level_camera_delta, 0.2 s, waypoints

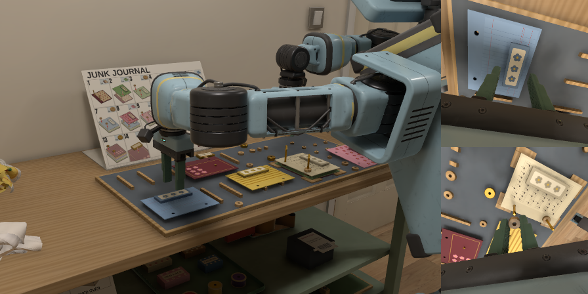R 202 392 1320, 0 100 0, 96 0 -29, 19. L -101 447 1065, 1 100 0, -59 0 81, 47. Base. Camera 514, 1 32 95, 100 -3 0

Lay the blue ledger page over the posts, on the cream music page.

R500526500500500500482 L500524500 B500500500
